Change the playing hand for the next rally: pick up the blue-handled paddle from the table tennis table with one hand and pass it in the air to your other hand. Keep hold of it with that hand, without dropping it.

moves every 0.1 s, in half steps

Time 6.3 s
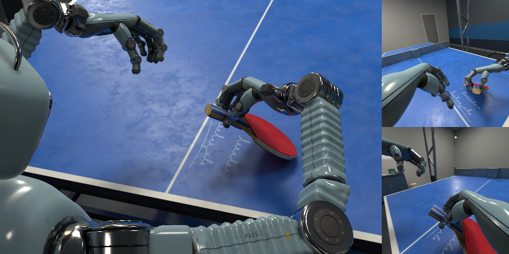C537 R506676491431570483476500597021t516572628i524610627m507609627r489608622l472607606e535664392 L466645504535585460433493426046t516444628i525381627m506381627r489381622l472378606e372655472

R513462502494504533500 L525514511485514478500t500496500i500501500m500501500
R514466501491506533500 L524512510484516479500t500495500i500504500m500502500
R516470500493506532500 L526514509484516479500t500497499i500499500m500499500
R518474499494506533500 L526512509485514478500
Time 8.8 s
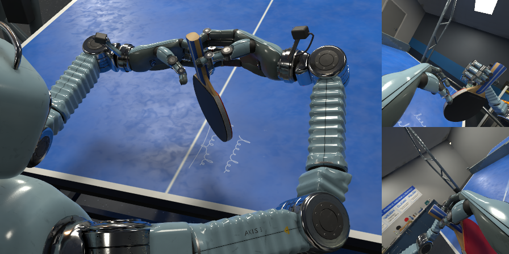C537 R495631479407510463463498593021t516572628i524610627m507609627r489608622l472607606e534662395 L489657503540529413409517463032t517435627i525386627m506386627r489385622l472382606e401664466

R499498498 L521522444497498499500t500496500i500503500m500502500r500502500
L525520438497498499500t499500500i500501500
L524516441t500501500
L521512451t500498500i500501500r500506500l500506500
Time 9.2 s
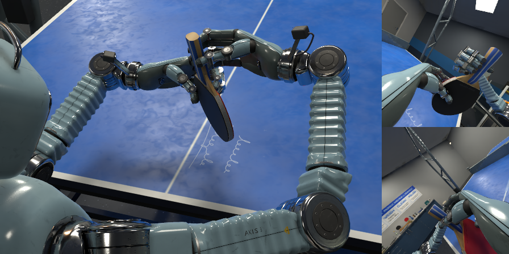C537 R495631479407510463463498593021t517572628i524610627m507609627r489608622l472607606e534662395 L495661490541528413409516462030t516434627i525388627m506387627r489387622l472384606e399678459

L515510469t500494500i500503500m500502500
L506504483t500494499r500505500
Lt500495499i500504500m500502500r500503500l500503500
Lt500495500i500503499m500502499
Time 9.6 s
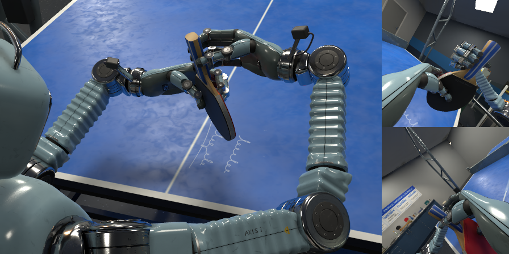C537 R495631479407510463463498593021t517572628i524610627m507609627r489608622l472607606e534662395 L496662487541528413409516462020t516427626i525392627m506389627r489393622l472391606e399681457

L500500500i500503499m500502499r500502500l500502500
Lt500496501i500503500m500502500
Lt500497499i500502500m500502500r500502500l500501500
Lt500493497i499507500m500507500r500506500l500506500
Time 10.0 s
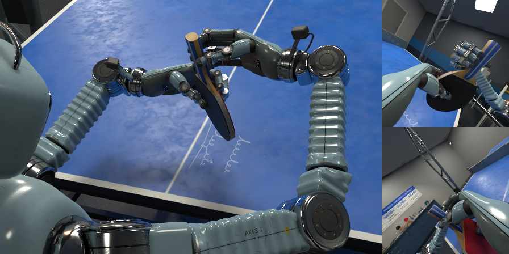C537 R495631479407510463463498593021t517572628i524610627m507609627r489608622l472607606e534662395 L496662487541528413409516462012t516423627i525395627m506392627r489395623l472393606e399681457

Lt500492497i499507499m500507500r500507500l500507500
Lt501492497i499507499r500502500
Lt501491497i500505499r500502499
Rt501515495i499489498m499495499 Lt501490496i500505499
Rt500505499i500496500m500498500r500499500 Lm500502499
Rt500499499i500501500m500501500r500501500l500501500 Lt501489496i499506499
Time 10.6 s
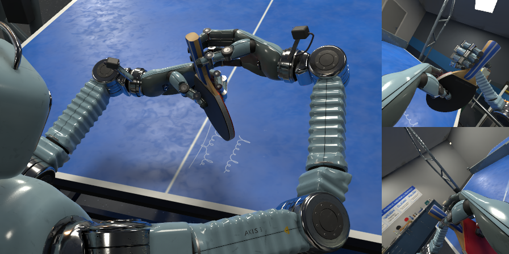C537 R495631479407510463463498593022t516572628i525610627m506609627r489608622l472607606e534662395 L496662487541528413409516462009t516422626i525398627m506397627r489397622l472398606e399681457

Rt501499499i500503500m501503500r500504500l500504500 Lm500503499
Rt501498499i500505500m500505500r500505500l500506500 Li499507498
R499500498t500490499i500506500m500506500r500507500l500510500 Lt501488495
Rt500493498i500503500m500504500l500508500
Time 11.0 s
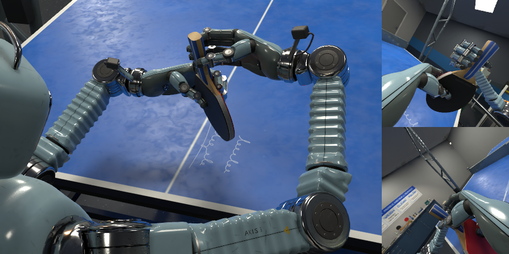C537 R495631479407510463463498593031t517567627i525616628m507614627r489614622l472614606e534662395 L496662487541528413409516462008t516422626i525398627m506397627r489398622l472398606e400681457

Rt500497499
Rt500500501i500499500 Lt501487495i499509498m500504499
hold
Rt500500499
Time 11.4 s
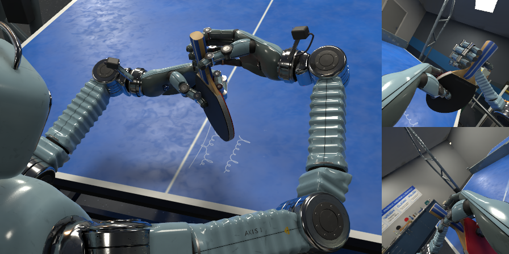C537 R495631479407510463463498593037t516563628i525616628m507616627r489616622l472619606e534662395 L497662487541528413409516462008t516422626i525397627m507397627r489398622l472398606e399681457

Lt501486494i499510497
Rt500499499
hold
R502498499t500493500i500507500m500507500r500507500l500507500 Lt502485494i498511497m500505499l500501500
R511498503t500482501i500517500m500517501r500518500l501514500
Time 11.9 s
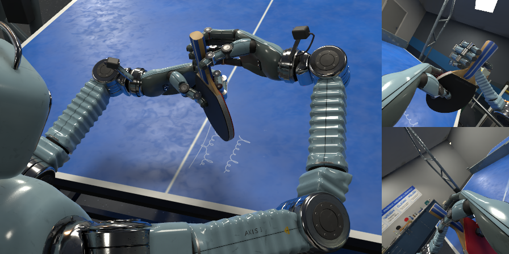C537 R496631479407510463463498593045t517559627i525620628m507620627r489621623l472624607e534662395 L496662487541528413409516462008t517421626i525397627m507397627r489398622l472399606e399681457

R527496508r500516500 Lt502484493i498512496r500503499
R553494505m500509500
R576492501l500505500 Lt502483492i499513496m499506498
R586490490
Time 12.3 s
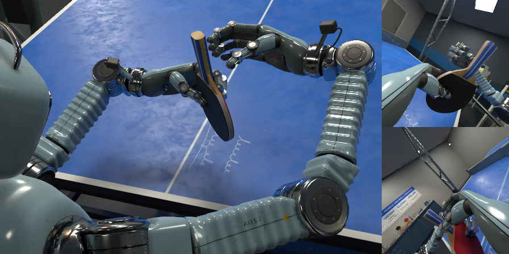C537 R509630480407509464463498593072t516545628i525633628m507633628r489634622l473635606e534656399 L497662487541528413409516462007t517421626i525397627m506397627r489398622l472399606e399681457

R588490480
R586492474 Lt502482492i498513496
R580494471
R557494475
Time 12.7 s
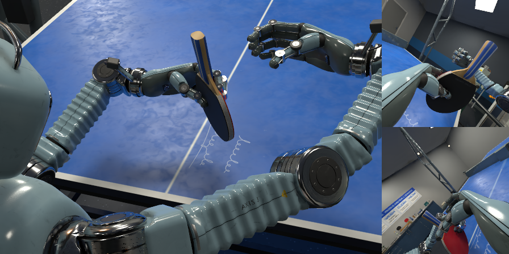C537 R528629475407509464464498593072t516544628i525633628m507633628r489634622l473637607e534644404 L497662487541528413409516462007t517421625i525398627m506398627r489398622l472399606e399681457

R533496481
R513498490
R503498496
hold
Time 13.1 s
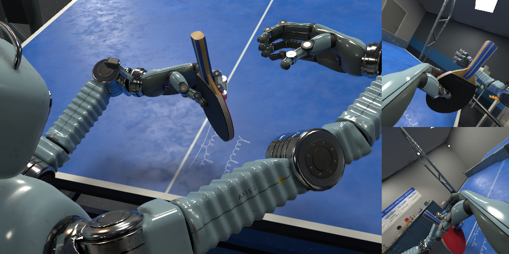C537 R531628473407510463463498593072t516544628i525633628m507633628r489634622l473637607e533638407 L497662487541528413409516462007t517421625i525398627m506398627r489398622l472399606e399681457

hold
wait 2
R497498499
R496498497
hold
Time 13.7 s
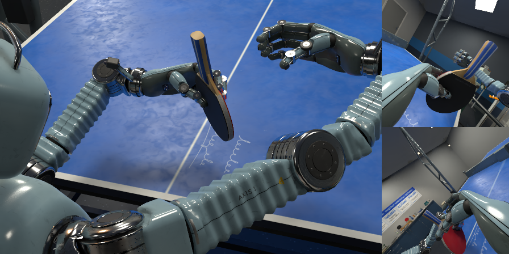C537 R531628473407510463463498593072t516544628i525633628m507633628r489634622l473637607e534639406 L496662487541528413409516462007t517421625i525398627m506398627r489398622l472399606e399681457

hold
hold
hold
hold
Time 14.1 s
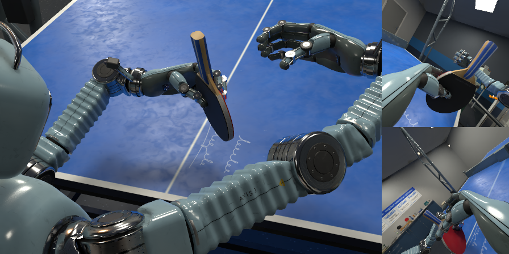C537 R531628473407510463463498593072t516544628i525633628m507633628r489634622l473637607e534639406 L497662487541528413409516462007t517421625i525398627m506398627r489398622l472399606e399681457

hold
hold
hold
hold
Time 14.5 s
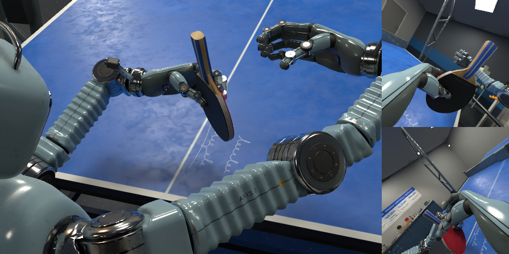C537 R531628473407510463463498593072t516544628i525633628m507633628r489634622l473637607e534639406 L497662487541528413409516462007t517421625i525398627m506398627r489398622l472399606e399681457

hold
hold
hold
hold
hold
hold
hold
hold
Lt501483493i498514496m500506498l501501500
hold
hold
hold
hold
hold
hold
hold
hold
hold
hold
hold
hold
hold
hold
Lr500502500l499501500
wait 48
Lt502484493i498514495
hold
hold
hold
hold
hold
hold
hold
hold
hold
hold
hold
hold
hold
hold
hold
hold
hold
hold
hold
hold
hold
hold
hold
hold
hold
hold
Lm500506497l501501499
hold
hold
hold
hold
hold
hold
hold
hold
hold
hold
hold
hold
hold
hold
hold
hold
hold
hold
hold
hold
hold
hold
hold
Lt502484494m500506498r500503500l499501500
done
